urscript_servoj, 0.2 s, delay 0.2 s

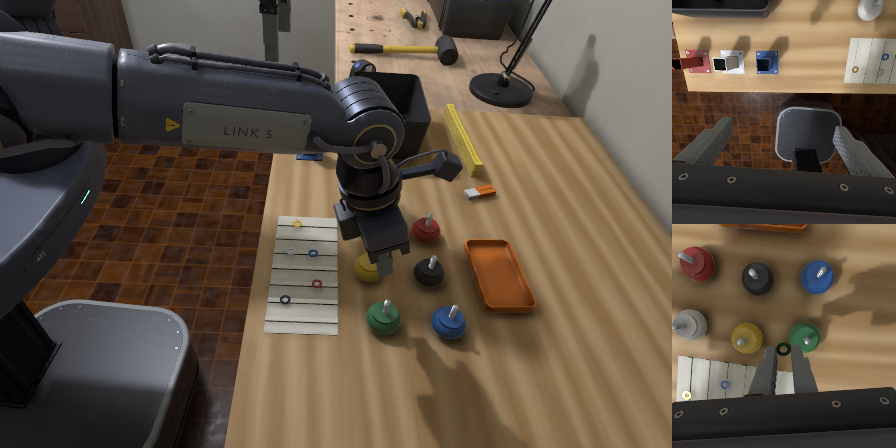R joints -7 60 10 50 -29 64 3, 687 -100 104, 22 8 -97, 30 -95 -1, 15. L joints -11 23 -3 77 -19 83 11, 498 223 253, 0 0 -100, 0 -100 0, 110. Torso joints 506. Camera 625 -492 551, -1 71 -70, 100 7 7
servoj([-0.1280, 1.0413, 0.1721, 0.8664, -0.5103, 1.1119, 0.0572]) # right
rq_move(220) # right
servoj([-0.1965, 0.4083, -0.0544, 1.3500, -0.3273, 1.4431, 0.1983]) # left
rq_move(0) # left
set_torso([0.506])

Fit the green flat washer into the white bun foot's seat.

servoj([-0.2665, 0.9880, 0.1310, 1.1038, -0.5686, 0.8160, 0.2545]) # right
rq_move(227) # right
